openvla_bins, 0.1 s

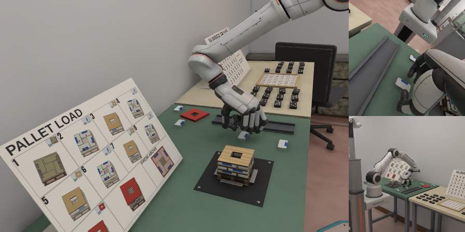R 240 60 925, 8 91 41, 86 14 -48, 23, tips 24 35 155, 24 98 157, 8 62 105, -14 57 94, -31 55 85. Base. Camera 483, -9 -90 -42

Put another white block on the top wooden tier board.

129 131 130 129 128 128 28 128 129 128 128 127 128 128 128 128 128 128 128 128 128 128 128 128 128
